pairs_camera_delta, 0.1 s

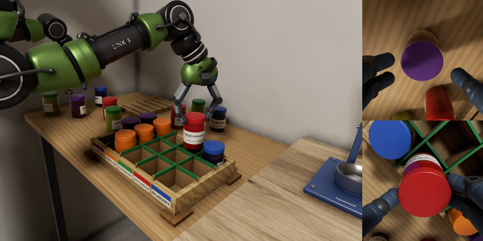R 38 -12 634, -5 92 38, -98 2 -19, 46, tips 0 -31 145, 12 32 147, -12 32 147. L -409 -127 948, -6 92 38, 45 -32 84, 60, tips 0 40 145, 12 -38 146, -12 -38 146. Base. Camera 380, 5 -92 -38

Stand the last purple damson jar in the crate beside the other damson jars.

R: position x=+0 y=+4 z=+2 grip=-15 thumb thumb_x=+0 thumb_y=+27 thumb_z=-9 index index_x=+0 index_y=-25 index_z=-8 middle middle_x=+0 middle_y=-24 middle_z=-7 | L: position x=+0 y=+7 z=+3 grip=+1 thumb thumb_x=+0 thumb_y=+1 thumb_z=+0 index index_x=+0 index_y=-1 index_z=+0 middle middle_x=+0 middle_y=-1 middle_z=+0 | base forward=+0 left=+0 turn_left=+0.0
